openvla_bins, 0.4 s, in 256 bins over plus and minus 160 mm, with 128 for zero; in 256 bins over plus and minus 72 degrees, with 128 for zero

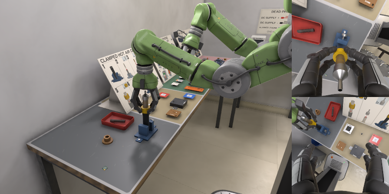R 156 -140 909, -39 90 21, 0 -22 97, 126, tips 18 -74 147, 18 74 147, -18 74 147, -18 -74 147. L -1 44 784, 2 91 42, 97 8 -22, 16, tips 19 16 147, 18 -17 147, -18 -18 147, -18 17 147. Base. Camera 492, -3 -91 -42

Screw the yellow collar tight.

128 128 128 128 128 128 255 128 128 128 128 128 128 128 128 128 128 128 128 129 128 128 130 197 160 0 128 122 125 128 136 124 128 135 125 128 120 124 128 128 128
